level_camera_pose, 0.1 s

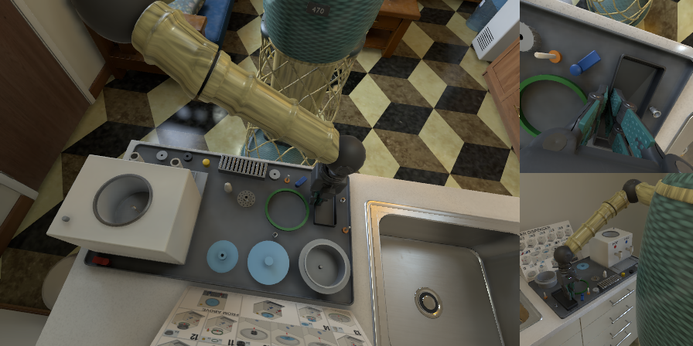R 211 678 285, 0 100 0, 99 0 -14, 9. Base. Camera 708, 5 88 46, 100 -6 0
R553669321500600500599500486009 B500500500

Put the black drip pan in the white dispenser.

R553669321500600500599500486000
